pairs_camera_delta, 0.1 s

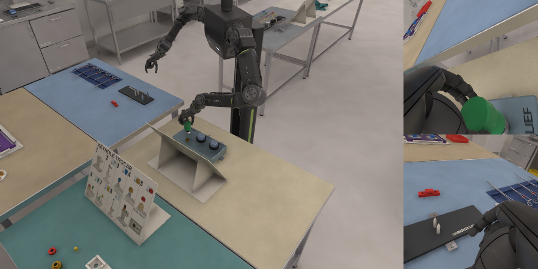R -343 -429 1968, -2 98 21, -100 -4 8, 32, tips 13 8 104, 13 70 105, 5 37 62, -8 34 55, -18 33 50. L -84 -67 1682, 2 77 64, 99 6 -10, 39, tips 13 -14 104, 20 -66 105, 5 -65 105, -9 -35 47, -18 -35 43. Base. Camera 1154, -2 -76 -64

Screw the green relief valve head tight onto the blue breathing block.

R: position x=+0 y=+0 z=+0 thumb thumb_x=+0 thumb_y=+0 thumb_z=+0 index index_x=+0 index_y=+1 index_z=+0 middle middle_x=+0 middle_y=+0 middle_z=+0 ring ring_x=+0 ring_y=+0 ring_z=+0 little little_x=+0 little_y=+0 little_z=-1 | L: position x=+1 y=+8 z=+6 rotation rx=-0.1 ry=-4.6 rz=-4.0 grip=-15 thumb thumb_x=+1 thumb_y=-22 thumb_z=-5 index index_x=-1 index_y=+12 index_z=-2 middle middle_x=+0 middle_y=+11 middle_z=-2 ring ring_x=+0 ring_y=+0 ring_z=+0 little little_x=+0 little_y=+0 little_z=+0 | base forward=+0 left=+0 turn_left=+0.0
